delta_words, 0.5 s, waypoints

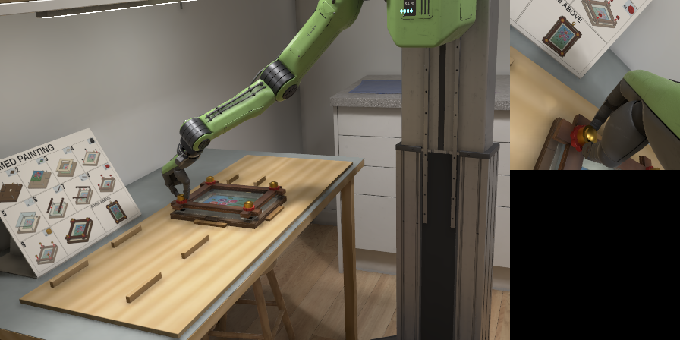R -254 568 1621, 12 98 18, -82 0 57, 8, tips 13 30 124, 15 62 125, 6 44 64, -10 42 56. Base. Camera 648, -2 30 95, 100 7 0

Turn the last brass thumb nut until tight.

R left 2 up 1 near 2 tipnear 1 cw 7 tipleft 1 close 8t506516495i502488496m500501499r500501500 B500500500
